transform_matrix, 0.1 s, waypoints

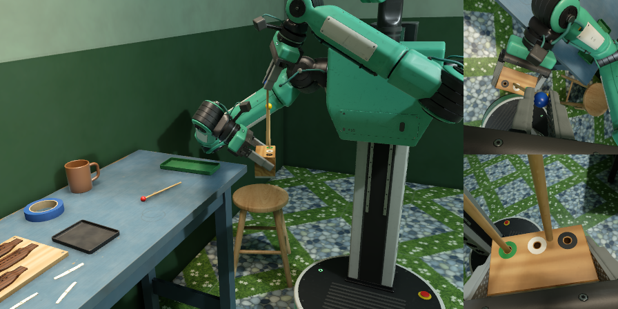R 416 -253 170, -28 75 -60, 94 35 0, 96. L 429 -248 388, -7 -47 -88, -83 -45 31, 16. Camera 1425 141 583, -84 -42 -34, -44 90 -4
right matrix: -0.209 0.938 -0.276 0.416 0.560 0.346 0.753 -0.253 0.802 0.003 -0.598 0.170; gripper: 0.096
left matrix: 0.546 -0.835 -0.072 0.429 -0.756 -0.454 -0.471 -0.248 0.361 0.312 -0.879 0.388; gripper: 0.016

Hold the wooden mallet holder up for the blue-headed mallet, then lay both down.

right matrix: -0.210 0.939 -0.272 0.416 0.556 0.344 0.756 -0.254 0.804 0.007 -0.595 0.171; gripper: 0.086
left matrix: 0.546 -0.835 -0.072 0.439 -0.756 -0.454 -0.472 -0.241 0.361 0.312 -0.879 0.380; gripper: 0.000
